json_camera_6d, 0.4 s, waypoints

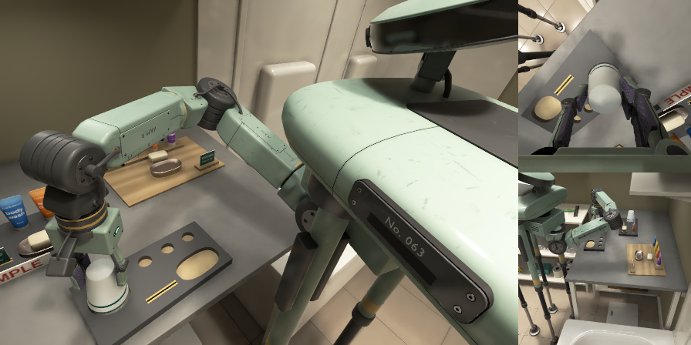R -279 183 499, -14 80 59, -99 -11 -10, 54. Base. Camera 1408, 14 -80 -58
{"arm": {"position": [-0.279, 0.183, 0.499], "rotation": [0.016, 0.593, -0.805, -0.990, -0.105, -0.097], "gripper": 0.054}, "base": [0.000, 0.000, 0.000]}

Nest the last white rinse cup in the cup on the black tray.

{"arm": {"position": [-0.279, 0.183, 0.499], "rotation": [0.017, 0.593, -0.805, -0.990, -0.105, -0.098], "gripper": 0.072}, "base": [0.000, 0.000, 0.000]}
